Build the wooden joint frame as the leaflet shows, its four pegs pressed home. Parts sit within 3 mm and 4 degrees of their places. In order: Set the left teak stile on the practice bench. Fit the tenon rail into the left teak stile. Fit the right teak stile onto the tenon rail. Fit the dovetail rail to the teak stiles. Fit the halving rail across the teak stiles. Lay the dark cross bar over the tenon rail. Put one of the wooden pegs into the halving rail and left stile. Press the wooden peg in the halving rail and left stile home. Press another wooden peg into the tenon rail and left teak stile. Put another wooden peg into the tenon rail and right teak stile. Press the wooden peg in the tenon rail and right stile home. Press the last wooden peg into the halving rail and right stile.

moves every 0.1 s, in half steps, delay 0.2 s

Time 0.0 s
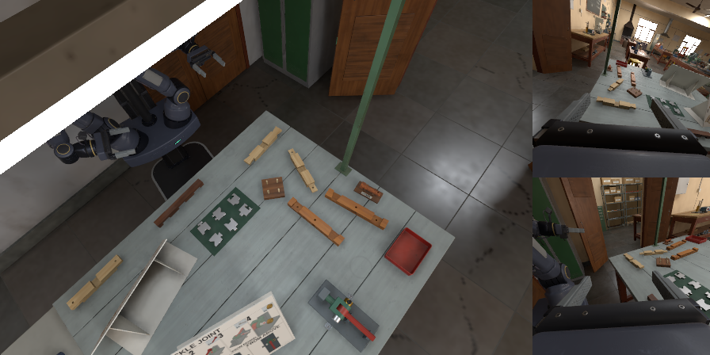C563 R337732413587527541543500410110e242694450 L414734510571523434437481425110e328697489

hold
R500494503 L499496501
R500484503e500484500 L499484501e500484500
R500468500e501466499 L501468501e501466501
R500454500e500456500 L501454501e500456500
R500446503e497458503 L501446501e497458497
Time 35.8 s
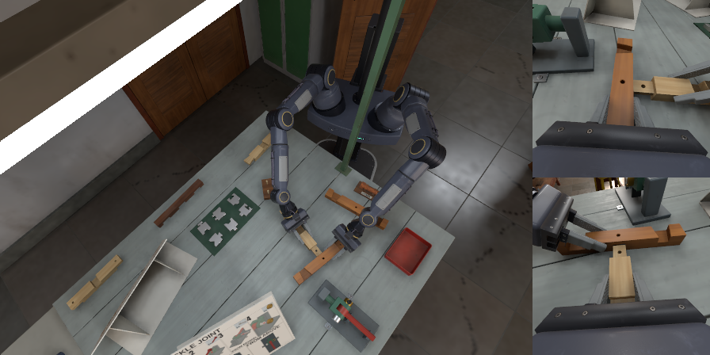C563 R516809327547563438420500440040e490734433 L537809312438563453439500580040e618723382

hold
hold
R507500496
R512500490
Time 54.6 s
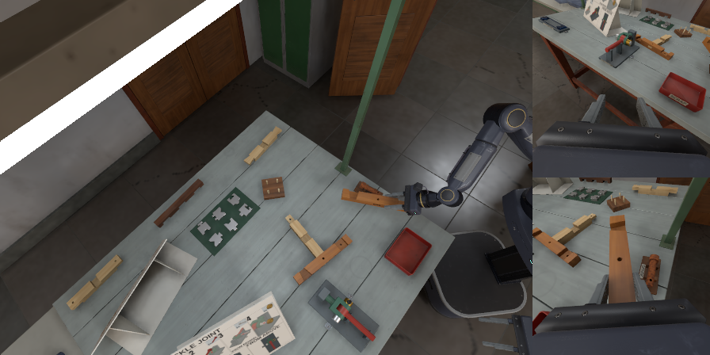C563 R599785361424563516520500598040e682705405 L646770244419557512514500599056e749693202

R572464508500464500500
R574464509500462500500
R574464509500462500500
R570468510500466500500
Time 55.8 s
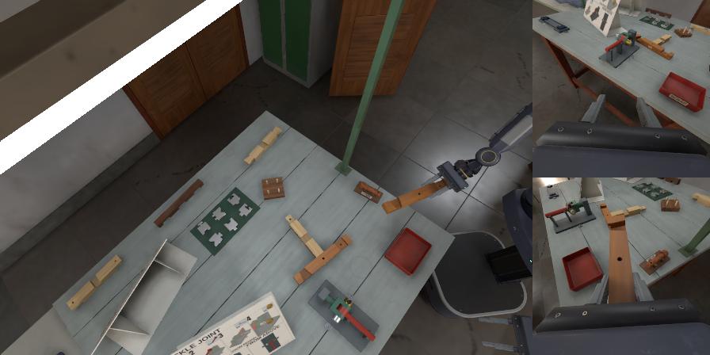C563 R632771365428563471463500593040e720682418 L646770244419557512514500599056e749693202

B498495500
B496486500
B493474500
B490464500
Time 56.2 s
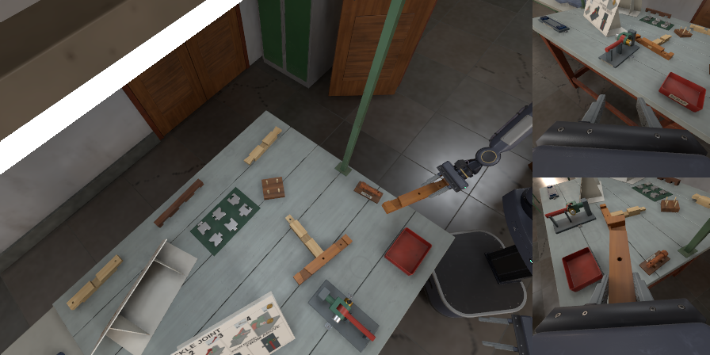C563 R632770365428563471463500593040e721682419 L646771244419557512514500599056e749693202

B486455501
B484447501
B482441501
B481436500
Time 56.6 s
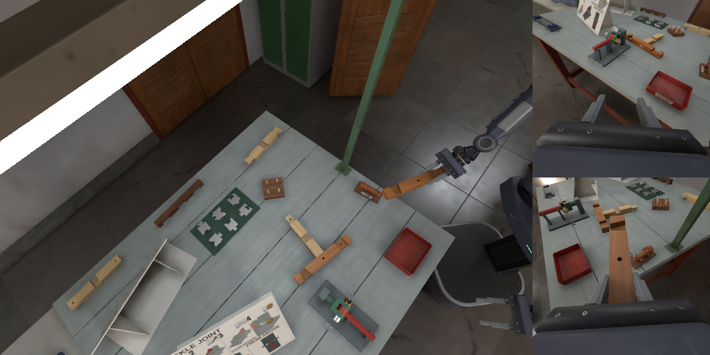C563 R634771382428563471463500593040e723682433 L649770261419557512514500599056e751693216

B480433500
B481433500
B481433501
B481435501
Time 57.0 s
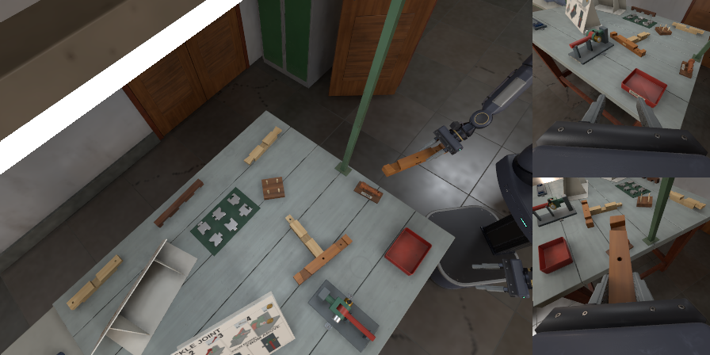C563 R639771409428563471463500593040e727682460 L654770288419557512514500599056e756693243

B482441500
B484445500
B486453500
B488461500
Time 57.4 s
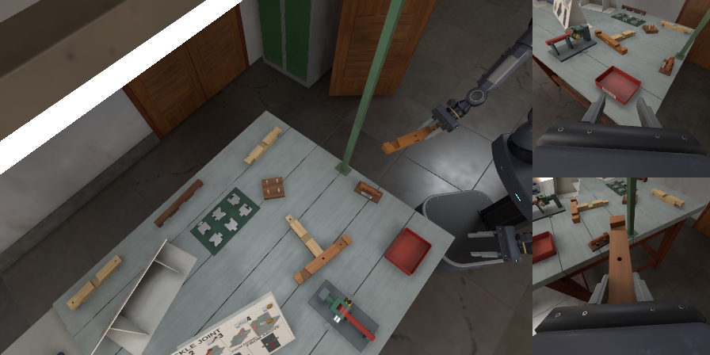C563 R643771436428563471463500593040e731682487 L658770315419557511514500599056e761693270

B492472500
B495483500
B499492500
B505496500
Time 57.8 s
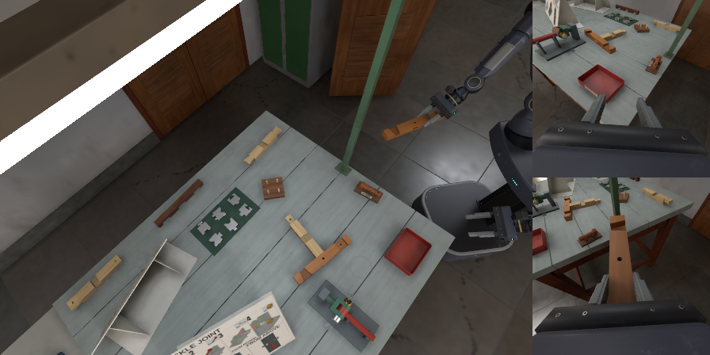C563 R646770451428563471462500593040e734682504 L661770330419557511514500599056e763693287

B514494501
B524489501
B535483500
B542479500
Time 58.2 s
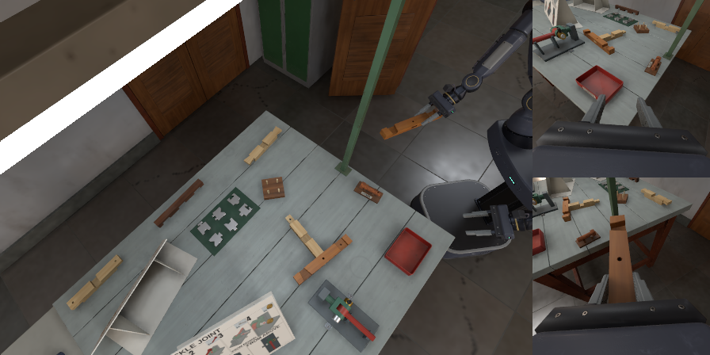C563 R643770452428563471462500593040e732682507 L658770331419557511514500599056e761693290

B550475500
B555473500
B559471500
B563469501
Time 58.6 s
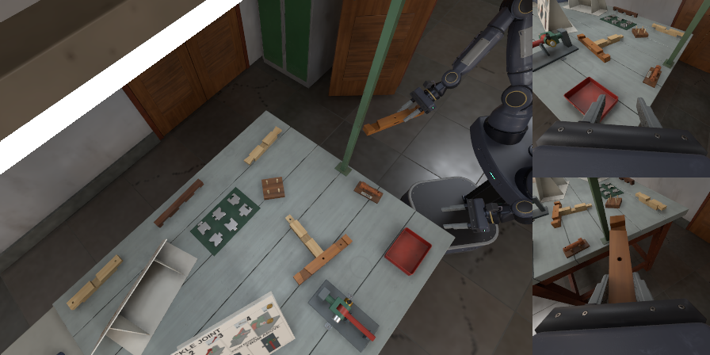C563 R623770460428563471462500593040e714682513 L638770338419557511514500599056e744693296

B563469501
B563469500
B560470500
B558471500
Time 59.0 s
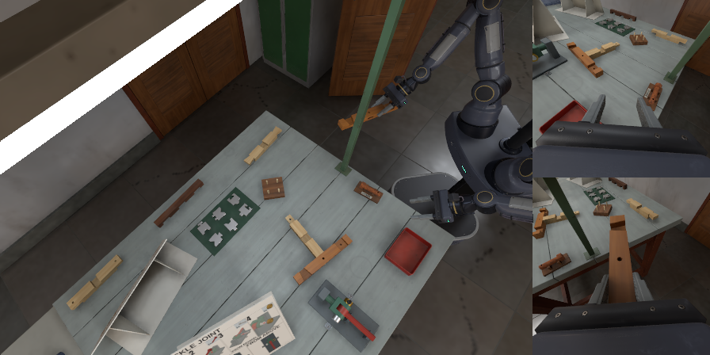C563 R595771469428563471462500593040e687682522 L610770348419558511513500599056e717693305

B550475500
B545478500
B535483500
B528486500
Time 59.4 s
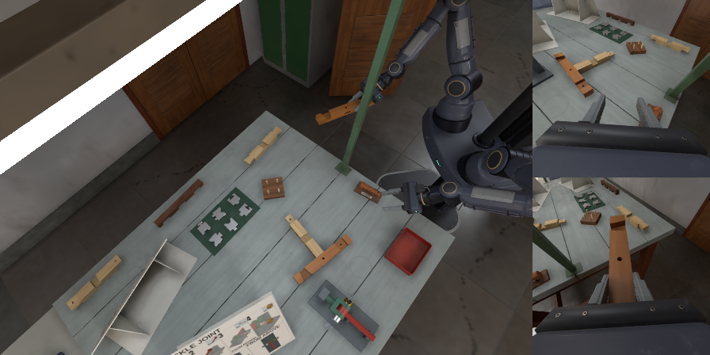C563 R571771477428563471462500593040e662682530 L586770356419558511514500599056e692693314

B517491500
B508496501
B504496506
B505490516
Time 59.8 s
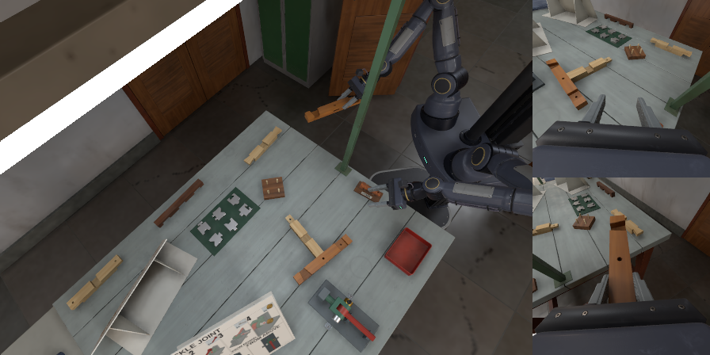C563 R561771481428563471462500593040e650682535 L576770360419558511513500599056e680693318

B508482528
B513474540
B517468550
B521462560
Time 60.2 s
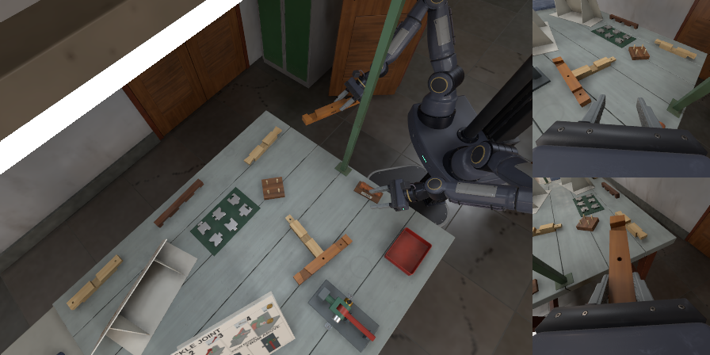C563 R556770477430563467457500590040e643682536 L578770357418557507508500600056e682693321

B524457568
B526455573
B528452577
B529450581
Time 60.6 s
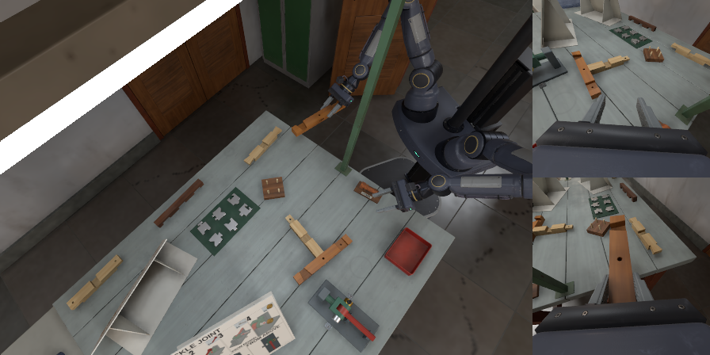C563 R539771466437563455442500581040e616682540 L582770352418557492490500600056e690693334

B529449582
B529449582
B528451578
B526454573
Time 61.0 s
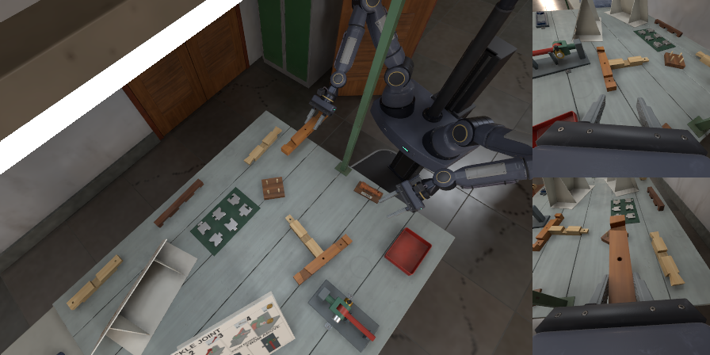C563 R521771447449563441424500565040e580682537 L589770346423557473467500594056e699693353

B524457568
B522462561
B518468550
B514474540
